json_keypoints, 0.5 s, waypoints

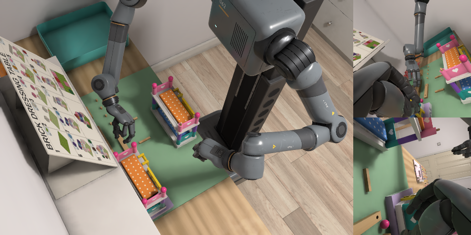R 555 3 105, 41 46 -79, -55 81 19, 27, tips 17 25 123, 25 68 124, 6 68 125, -13 40 66. L 368 264 267, 13 -28 -95, -41 86 -31, 0, tips 17 -42 123, 24 -54 124, 6 -50 124, -13 -41 61. Base. Camera 763 646 1415, -29 -41 -86, -87 49 6
{"right": {"points": [505.7, -52.5, 199.5, 568.3, -16.5, 100.8, 542.4, 21.8, 109.6], "thumb": [16.8, 24.8, 123.2], "index": [25.5, 68.4, 124.5], "middle": [5.6, 68.4, 124.5], "ring": [-13.1, 40.0, 66.3]}, "left": {"points": [351.5, 296.7, 381.0, 363.5, 272.2, 263.7, 371.7, 255.0, 269.8], "thumb": [16.9, -42.5, 123.5], "index": [24.1, -53.9, 124.4], "middle": [5.6, -50.2, 124.1], "ring": [-13.3, -41.2, 61.0]}, "base": [0.0, 0.0, 0.000]}

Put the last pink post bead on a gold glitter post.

{"right": {"points": [509.0, -43.4, 184.9, 573.4, -4.8, 88.4, 546.4, 32.5, 96.6], "thumb": [16.9, 24.8, 123.2], "index": [25.3, 68.1, 124.4], "middle": [5.6, 68.1, 124.5], "ring": [-13.3, 39.8, 66.6]}, "left": {"points": [343.5, 348.4, 363.2, 355.3, 318.9, 247.0, 362.6, 301.6, 253.9], "thumb": [17.0, -44.6, 121.9], "index": [24.1, -51.6, 123.6], "middle": [5.6, -49.2, 123.6], "ring": [-13.4, -41.6, 60.7]}, "base": [-0.4, 0.0, 0.000]}
